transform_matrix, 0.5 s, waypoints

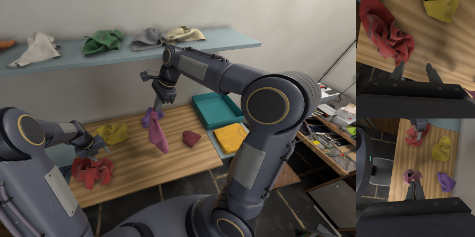R 476 -48 1191, 5 39 -92, 96 22 15, 2. L 468 271 945, 4 -9 -99, 38 -92 10, 57. Base. Camera 50 -22 1571, 65 -19 -73, -28 -96 0
right matrix: -0.262 0.964 0.052 0.476 0.895 0.222 0.387 -0.048 0.362 0.148 -0.921 1.191; gripper: 0.002
left matrix: 0.926 0.376 0.036 0.468 0.378 -0.921 -0.094 0.271 -0.002 0.100 -0.995 0.945; gripper: 0.057
base: 0.000 0.000 0.000

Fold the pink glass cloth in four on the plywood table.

right matrix: -0.595 0.803 -0.025 0.479 0.753 0.568 0.330 -0.045 0.280 0.178 -0.943 1.189; gripper: 0.001
left matrix: 0.839 0.535 0.098 0.470 0.543 -0.814 -0.206 0.262 -0.030 0.226 -0.974 0.951; gripper: 0.056
